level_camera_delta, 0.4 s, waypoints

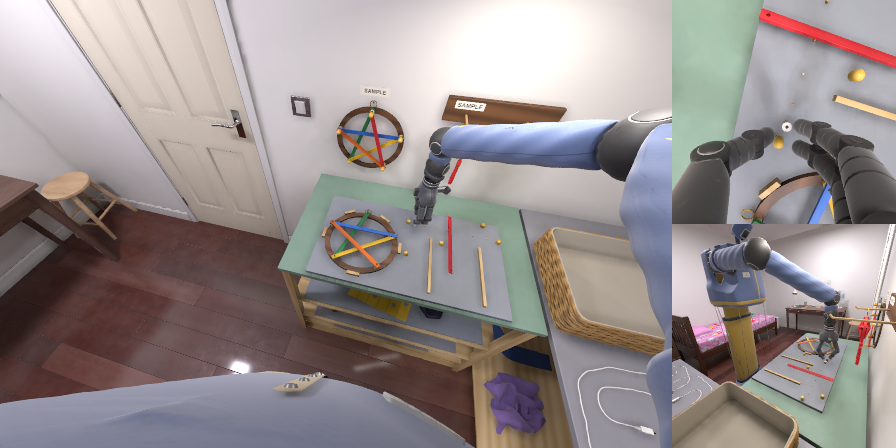R 345 812 692, 1 100 0, -3 0 -100, 23, tips 0 -23 177, 15 21 178, -15 22 178. Base. Camera 887, 0 78 62, 100 0 0

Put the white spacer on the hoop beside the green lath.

R501536499500497500500t500500500i500500500m500499500 B500500500
